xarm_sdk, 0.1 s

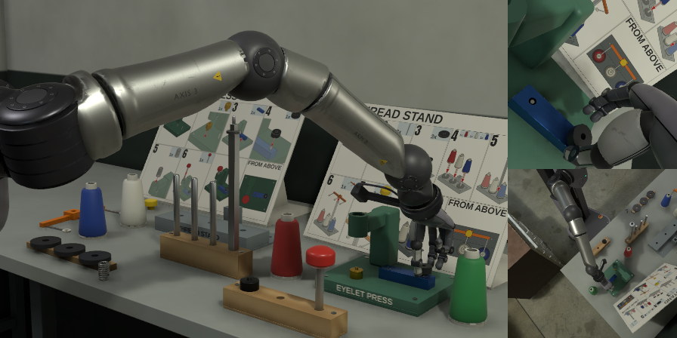R 579 -498 56, 0 1 -100, 95 -30 0, 41, tips 12 11 105, 20 64 105, 5 65 105, -9 34 55. Base. Camera -644 -742 461, 89 40 -20, 41 -91 1
arm.set_servo_cartesian([578.6, -497.7, 55.5, 179.9, -0.3, 72.3])
arm.set_gripper_position(428)
arm.move_thumb(12.0, 11.3, 104.7)
arm.move_index(19.8, 64.2, 105.5)
arm.move_middle(5.2, 64.7, 104.9)
arm.move_ring(-8.6, 33.9, 55.2)
base.move(0.0, 0.0, 0.0)

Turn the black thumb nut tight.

arm.set_servo_cartesian([590.1, -489.3, 55.5, 179.9, -0.4, 72.3])
arm.set_gripper_position(283)
arm.move_thumb(12.3, 15.1, 104.6)
arm.move_index(19.8, 64.3, 105.4)
arm.move_middle(5.1, 64.8, 104.9)
arm.move_ring(-8.6, 33.9, 54.9)
base.move(0.2, -0.2, 0.0)
